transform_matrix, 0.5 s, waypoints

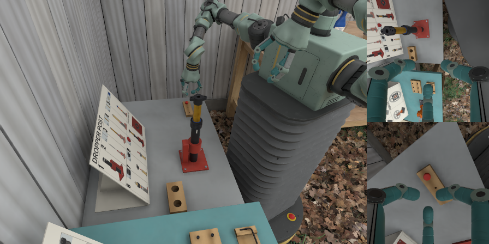R 248 -436 92, 6 -7 -100, -10 99 -7, 29, tips 0 -23 132, 19 12 133, -19 12 132. L 275 42 464, 24 -17 -96, -97 -9 -23, 50, tips 0 33 146, 29 -16 147, -29 -17 146. Base. Camera 797 452 799, -38 -65 -66, -87 49 3
right matrix: -0.993 -0.100 0.061 0.248 -0.105 0.992 -0.068 -0.436 -0.054 -0.074 -0.996 0.092; gripper: 0.029; thumb: 0.000 -0.023 0.132; index: 0.019 0.012 0.133; middle: -0.019 0.012 0.132
left matrix: 0.052 -0.969 0.242 0.275 -0.981 -0.095 -0.171 0.042 0.188 -0.228 -0.955 0.464; gripper: 0.050; thumb: 0.000 0.033 0.146; index: 0.029 -0.016 0.147; middle: -0.029 -0.017 0.146
base: 0.000 0.000 0.000

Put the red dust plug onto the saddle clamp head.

right matrix: -0.995 -0.096 -0.001 0.247 -0.096 0.995 -0.004 -0.447 0.002 -0.004 -1.000 0.014; thumb: 0.000 -0.023 0.133
left matrix: 0.051 -0.969 0.240 0.275 -0.981 -0.094 -0.170 0.042 0.187 -0.227 -0.956 0.464; index: 0.029 -0.017 0.146; middle: -0.028 -0.016 0.146
